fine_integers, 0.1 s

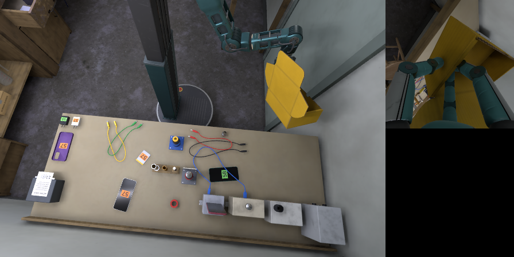R 550 -126 214, 28 -73 -63, 23 -58 78, 8, tips 0 -21 152, 6 3 153, -7 4 152. Base. Camera 165 -686 1072, -4 30 -95, 99 16 1
55017,-12590,21404,22163,4110,1914,766,0,-2100,15234,585,338,15289,-749,432,15230,0,0,0

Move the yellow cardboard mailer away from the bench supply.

55090,-12762,21357,22164,4119,1906,0,0,-1455,14984,-258,-171,14796,-49,-10,14768,-5331,-226,944
